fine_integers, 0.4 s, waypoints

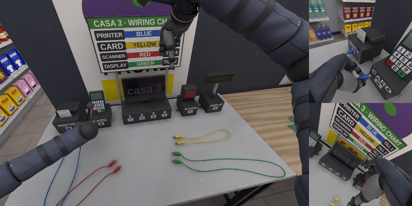R 560 -154 457, 0 0 -100, 100 0 0, 96, tips 15 -12 123, 21 106 124, 4 106 125, -13 107 122, -28 104 102. L 660 209 81, 60 -24 -76, -29 -95 7, 0, tips 15 -37 125, 16 -58 126, 6 -45 64, -10 -43 56, -22 -42 51. Base. Head -12 40. Camera 134 -18 632, 75 -16 -64, -21 -98 0
56007,-15365,45720,-22209,-22207,3,9600,1494,-1204,12306,2111,10565,12424,395,10632,12532,-1254,10668,12163,-2815,10436,10223,66043,20922,8078,27779,-3836,9934,0,1455,-3656,12464,1581,-5792,12577,635,-4497,6374,-994,-4289,5638,-2158,-4177,5130,0,0,0,-2135,6936

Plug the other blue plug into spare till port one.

55986,-15359,45732,-22210,-22211,-1,9600,1492,-1200,12307,2112,10562,12425,393,10631,12533,-1256,10666,12164,-2815,10434,10224,65320,18193,10032,25978,-2054,8385,36,1515,-4496,12129,1695,-4936,12269,631,-4491,6353,-1005,-4317,5620,-2122,-4176,5126,-1,-1,-1,-2135,6936
